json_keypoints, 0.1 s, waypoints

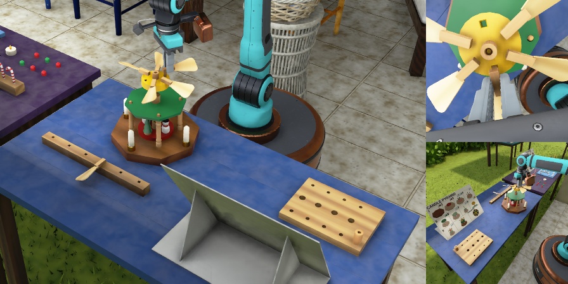R 665 24 257, -2 1 -100, -52 -85 0, 11. Camera 1942 957 1230, -67 -40 -62, -54 84 5
{"arm": {"points": [667.2, 22.6, 376.9, 673.0, 36.8, 256.8, 656.7, 10.4, 256.9]}}

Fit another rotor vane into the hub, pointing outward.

{"arm": {"points": [667.1, 22.2, 360.8, 669.6, 32.3, 240.9, 659.1, 15.2, 240.9]}}
